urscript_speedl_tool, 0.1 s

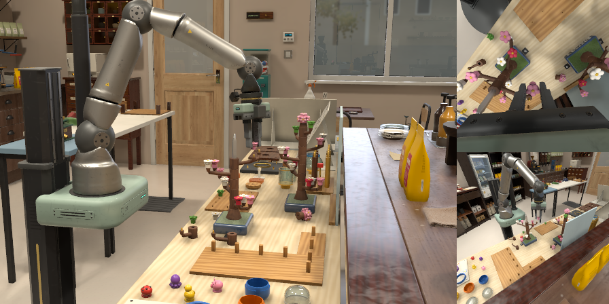R 77 282 1559, 6 99 -11, 76 3 65, 25. Camera 526, 0 19 98, 100 0 0

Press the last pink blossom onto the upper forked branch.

speedl(in_tool([-0.139, -0.121, -0.068, -0.06, -0.05, -0.11]), a=5)
rq_move(254)
